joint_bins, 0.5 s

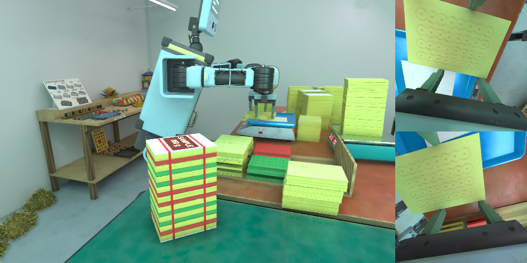R joints 110 6 -93 88 -92 89 9, 459 35 167, 0 -3 -100, 95 -31 1, 76. L joints 117 41 -101 113 -90 82 -36, 445 172 167, 1 2 -100, -95 31 0, 76. Torso joints 446. Base. Camera 190 -1336 464, -7 96 -27, 100 7 -2

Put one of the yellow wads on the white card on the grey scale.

129 130 128 134 128 128 132 177 129 129 128 133 127 129 132 176 128 184 130 140
